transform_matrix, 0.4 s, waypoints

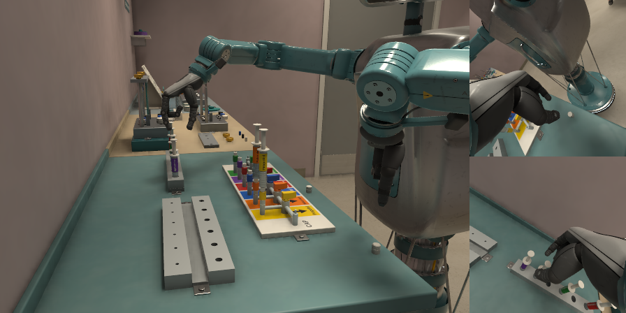R 620 -132 159, -2 25 -97, 100 9 1, 22, tips 15 21 124, 15 73 125, 7 43 74. L 267 273 113, 0 0 -100, 41 91 0, 16, tips 15 -25 125, 16 -69 125, 6 -43 74. Base. Camera 573 833 335, -10 -96 -26, -99 10 0
right matrix: -0.092 0.996 -0.017 0.620 0.964 0.093 0.247 -0.132 0.248 0.007 -0.969 0.159; gripper: 0.022; thumb: 0.015 0.021 0.124; index: 0.015 0.073 0.125; middle: 0.007 0.043 0.074
left matrix: -0.910 0.415 0.003 0.267 0.415 0.910 0.001 0.273 -0.002 0.002 -1.000 0.113; gripper: 0.016; thumb: 0.015 -0.025 0.125; index: 0.016 -0.069 0.125; middle: 0.006 -0.043 0.074
base: 0.000 0.000 0.000

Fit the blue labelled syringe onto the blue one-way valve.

right matrix: -0.097 0.995 0.017 0.638 0.958 0.089 0.271 -0.148 0.269 0.043 -0.962 0.114; gripper: 0.021; middle: 0.007 0.044 0.074
left matrix: -0.910 0.415 0.002 0.268 0.415 0.910 0.001 0.273 -0.002 0.002 -1.000 0.112; index: 0.016 -0.068 0.124
base: 0.000 -0.001 0.000
